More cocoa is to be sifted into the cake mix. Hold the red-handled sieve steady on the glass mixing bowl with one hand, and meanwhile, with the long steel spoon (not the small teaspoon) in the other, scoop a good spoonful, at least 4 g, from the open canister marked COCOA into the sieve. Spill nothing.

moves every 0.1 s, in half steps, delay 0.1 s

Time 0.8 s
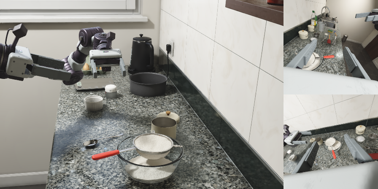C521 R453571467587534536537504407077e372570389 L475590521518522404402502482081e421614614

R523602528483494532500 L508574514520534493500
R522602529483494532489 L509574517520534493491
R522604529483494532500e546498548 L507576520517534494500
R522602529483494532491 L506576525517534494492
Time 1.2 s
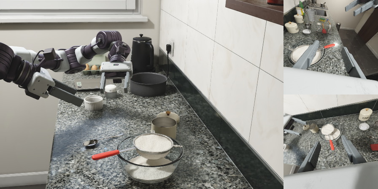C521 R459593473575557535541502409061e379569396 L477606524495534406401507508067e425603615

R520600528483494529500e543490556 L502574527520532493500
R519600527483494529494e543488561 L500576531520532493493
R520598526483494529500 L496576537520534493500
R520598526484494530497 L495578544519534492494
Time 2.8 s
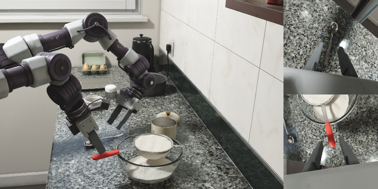C521 R470637485537591520548500412048e400571429 L471657562445569453435500576045e452561585

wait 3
R494498499 L494496499
R494496499
L494496499
hold
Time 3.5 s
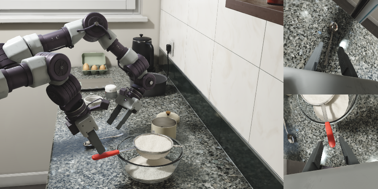C521 R469637485537591520548500412048e400571429 L471656561445569453435500576045e451560585

hold
R502514504500498500496 L491510495500500500488
R509532508500498500493 L485524491500500500478
R513544510 L481534489
R514544511500500500497 L483536490500500500480e510518492
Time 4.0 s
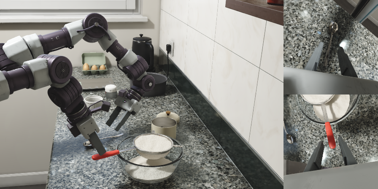C521 R470640486537591521549500413041e400573430 L469659560445569453435500576040e452562586

R514540511 L486532492
R511536509 L490526494
R504520505501498498500 L495522497
L496520500
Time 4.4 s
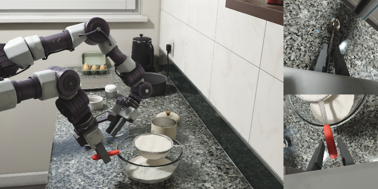C521 R474649488536591521549500413038e402578434 L467666559445569454436500576020e453565585

hold
hold
hold
R497498501500500500462 L497500501500500500490
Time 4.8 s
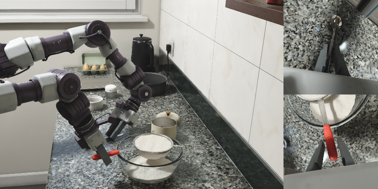C521 R474650488537591521550500413038e402579434 L467669559445569453435500576020e453567585

L497500501500500500480
hold
R497500498
hold
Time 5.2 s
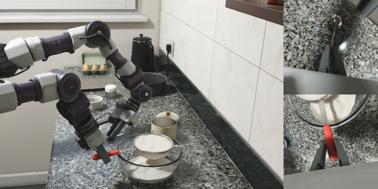C521 R474650488537591521550500413023e402579434 L467669559445569453435500576010e454567585

hold
hold
hold
hold
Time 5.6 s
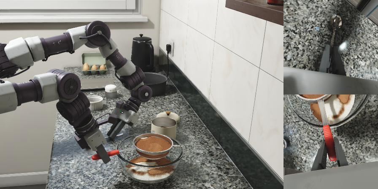C521 R474650488537591521550500413022e402579434 L467669559445569453435500576009e454567585

hold
L496480500
L496460500
L497440498e493454489
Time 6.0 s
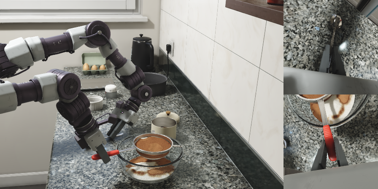C521 R474650488537591521550500413022e402579434 L467668559445569453435500576009e453566585

L497430498e490450489
L501428505500496500500
L505432515500488500500
L511446528502476501500
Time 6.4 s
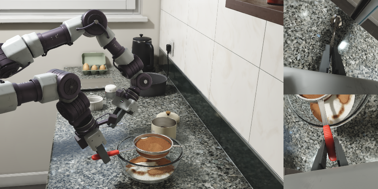C521 R474650488537591521550500413022e402579434 L468655559446570453434500576009e450555585

L514460534501468503500
L514474539499462502500
L512482538500460500500
L510486534502460501500
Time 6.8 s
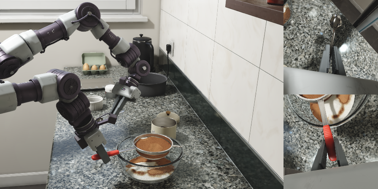C521 R474650488537591521550500413022e402579434 L471647566457570443420499560009e442552595

L508488530502462501500
L505490526502462501500
L502492524502460501500
L500494523502460501500
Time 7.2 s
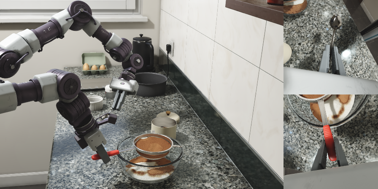C521 R474650488537591521550500413022e402579434 L474645573474570434406499535009e432553606

L499494521500462500500
L497494517500462500500
L496494514502462501500
L497494510502460501500
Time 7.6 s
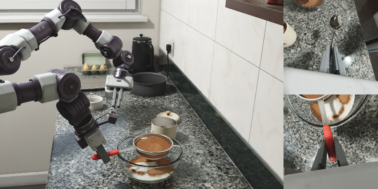C521 R474650488537591521550500413022e402579434 L474644577493571429400498508009e420553614

L498494508503460499500
L497494505501460498500
L495496504500460500500
L497496501500460500500e452502518
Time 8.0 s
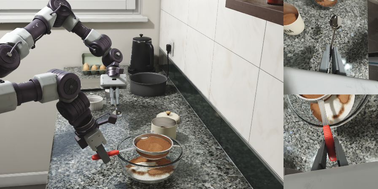C521 R474650488537591521550500413022e402579434 L474643579513572431402498479009e408551620

L497496498502462501500
L499496495502462501500
L500496493502460501500
L503496490501460498500
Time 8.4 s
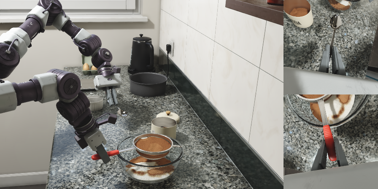C521 R474650488537591521550500413022e402579434 L474643579531572438412497453009e398551622

L504496489501460498500
L507496485502462501500
L508496484502462501500
L510496483502460501500
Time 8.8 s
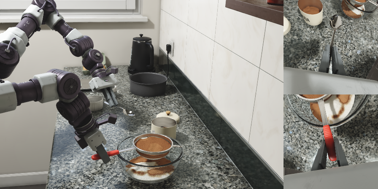C521 R474650488537591521550500413022e402579434 L476643577547573450429498430009e393549623

L513496482500460500500
L517496480501460498500
L520496479503462499500
L525496478502460501500
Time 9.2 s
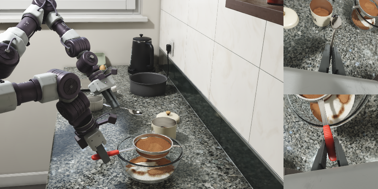C521 R474650488537591521550500413022e402579434 L479642573559573466451498413009e395549623

L528498477502460501500
L532498477502460501500e576520482
L535498477503462499500
L538496479503464499500
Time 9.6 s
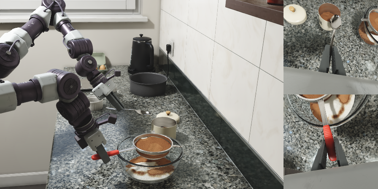C521 R474650488537591521550500413022e402579434 L485642568565574485478499402009e407551620

L538498479501464498500
L536498482500470500500
L528498489500476500500
L515496495500486500500
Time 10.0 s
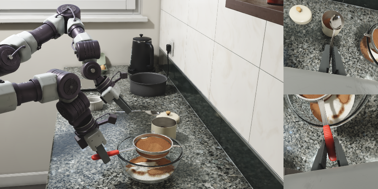C521 R474650488537591521550500413022e402579434 L493642564567574501502500400009e424559614

hold
hold
L496498500
L497498501502500501500
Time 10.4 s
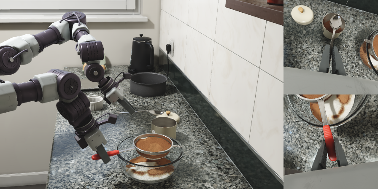C521 R474650488537591521550500413022e402579434 L495642564567574505508500400009e429564612

L503500499501498505500
L507500500500498512500
L512502500499500521500e512500491
L513500501497500528500e515480483
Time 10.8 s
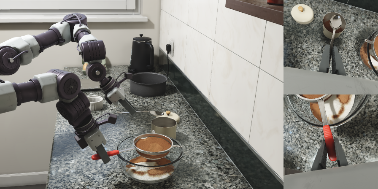C521 R474650488537591521550500413022e402579434 L497643564564577506509500400009e430566612

L509494501497500533500e520470475
L503490499496500537500
L501488498496500537500
L501488498495500539500
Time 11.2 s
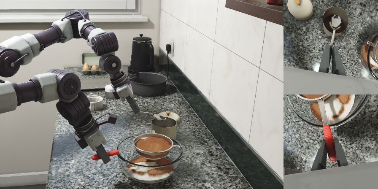C521 R474650488537591521550500413022e402579434 L499642564544590504509500400009e434560607

L503490499495500539500
L504496500496500537500
L506500501497500536500
L509504501498500534500
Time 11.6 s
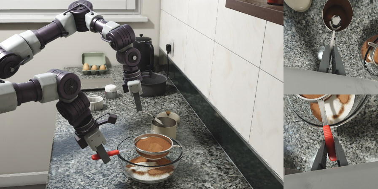C521 R474650488537591521550500413022e402579434 L500641564518598502509500400009e440551596

L510508499498500527500
L507512500498500520500
L509516501498500511500
L511520502500500504500
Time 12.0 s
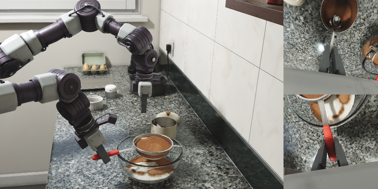C521 R474650488537591521550500413022e402579434 L503643564497600500509500400009e449549582

L511520502501500498500
L511516502501500491500
L513514501501500487500
L515514502501500482500
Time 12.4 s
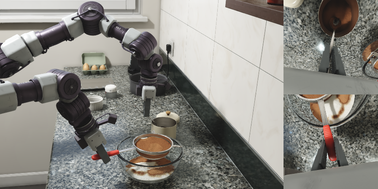C521 R474650488537591521550500413022e402579434 L506648564497600500508500400009e451551579

L515514502502500480500
L512512503501500479500
L504506500500500477500
L496502500503500472500
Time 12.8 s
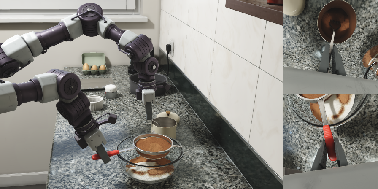C521 R474650488537591521550500413022e402579434 L509651565510600501508500400009e449553585

L488500500503500467500
L487498499504500463500
L487498499503500460500
L487498499503500460500e467560559
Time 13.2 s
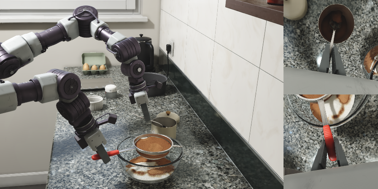C521 R474650488537591521550500413022e402579434 L508652565532595503509500400009e442558597

L487494499503500460500
L488490497503500460500e471554541
L488488497503500464500
L490486501504500470500
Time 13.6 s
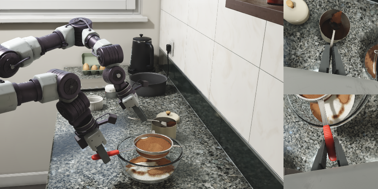C521 R474650488537591521550500413022e402579434 L506651564557582504508499400009e435570609

L493488500503500476500
L493492500501500482500
hold
L497494501500500496500
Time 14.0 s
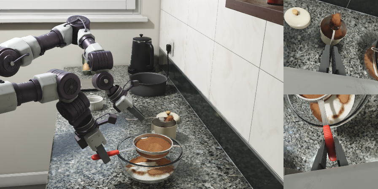C521 R474650488537591521550500413022e402579434 L505649564571571506508500400009e432568610

hold
L497498498
L497498498
hold
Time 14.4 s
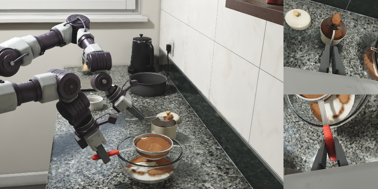C521 R474650488537591521550500413022e402579434 L505649564572569506508500400009e432567611

L497494501
L495486501501504498500
L489476503501506498500
L485462502499510497500
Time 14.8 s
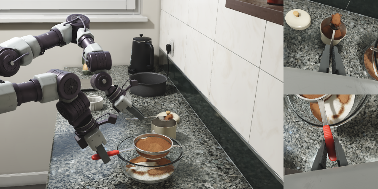C521 R474650488537591521550500413022e402579434 L505648564572569506508500400009e432566611

L481454500499514497500
L478456487499520497500
L475466468501526498500
L476476455501528498500
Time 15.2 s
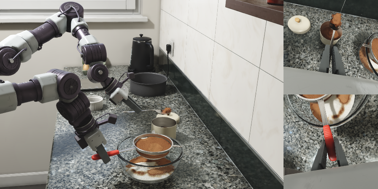C521 R474650488537591521550500413022e402579434 L502640564573568498498500400009e425554611

L477484449500530500500
L481490447499530502500
L481490442501530503500
L483492439502530501500
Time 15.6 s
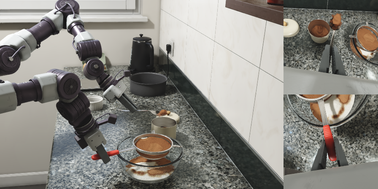C521 R474650488537591521550500413022e402579434 L498637554571568484477500403009e421552613

L483494439499530502500
L487494441498528503500
L487494443497526505500
L486494445496524507500
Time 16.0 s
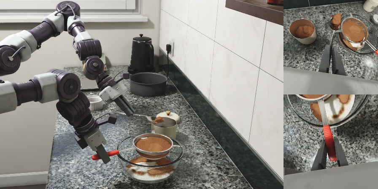C521 R474650488537591521550500413022e402579434 L495636542565569469458500409009e423555613

L486492445494524510500
L488492446490520513500
L490492450488518516500
L489492456484514523500e520522493
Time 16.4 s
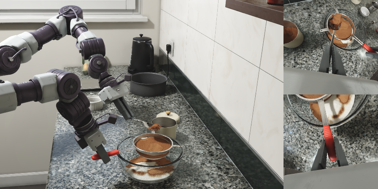C521 R474650488537591521550500413022e402579434 L493635531554572457444493418009e426559613

L489488463481508528500
L489488472479502532500
L490488482479498532500
L491486488479496532500
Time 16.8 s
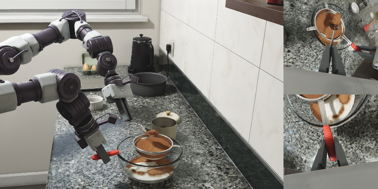C521 R474650488537591521550500413022e402579434 L491634523537574444442472424009e429563612

L493486491479494532500
L492488493479492532500
L493488496479492532500
L493488496479492532500
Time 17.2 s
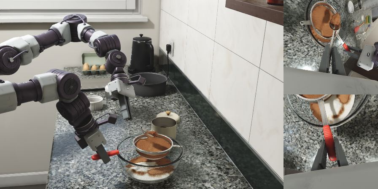C521 R474650488537591521550500413022e402579434 L490632521523572434454448428009e430567612

L493488496477492531500
L494490494478490529500
L496490495478488529500
L496488495478488529500
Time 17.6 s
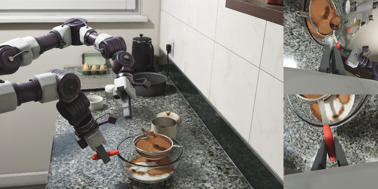C521 R474650488537591521550500413022e402579434 L490630520512565425472429435009e430570613

L495488497476488528500
L495490497476488528500
L496490495475488530500
L496490495476486528500
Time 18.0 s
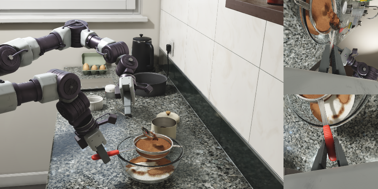C521 R474650488537591521550500413022e402579434 L490628519506554416494416446009e430572613

L498490496476486528500
L498488496475486527500
L499488497475486527500
L499488497477486526500
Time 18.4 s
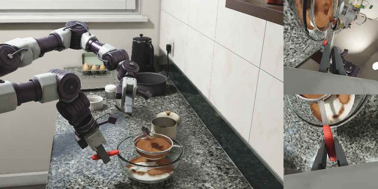C521 R474650488537591521550500413022e402579434 L490626519505540408516409461009e429574614

L499490497479488523500
L499492497481490519500
L500494500485490517500
L498494499487492513500
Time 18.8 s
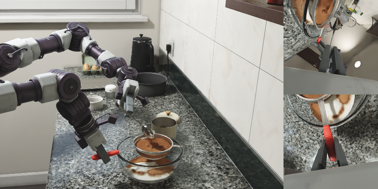C521 R474650488537591521550500413022e402579434 L491624518508527404535409477009e429576614

L498494499489494510500
hold
hold
hold
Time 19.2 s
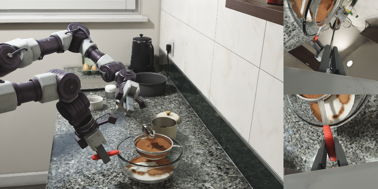C521 R474650488537591521550500413022e402579434 L491624518510521403542411485009e429577615

L496498507505502496500
L496500514511502490500
L497500524518502485500
L497502528523504481500
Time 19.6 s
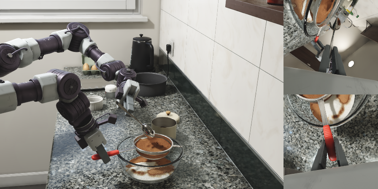C521 R474650488537591521550500413022e402579434 L491624520510524403539410482009e429576615

L498502534525504478500
L499504537527504474500
L500506539530504474500
L500506539529504475500
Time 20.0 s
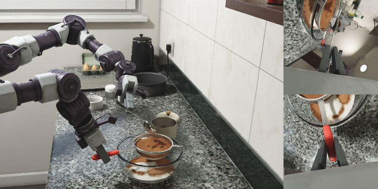C521 R474650488537591521550500413022e402579434 L491625526512538408525410466009e425568616

L500506539529504475500
L501508540529506475500
L500508542530506474500
L500508542529504475500
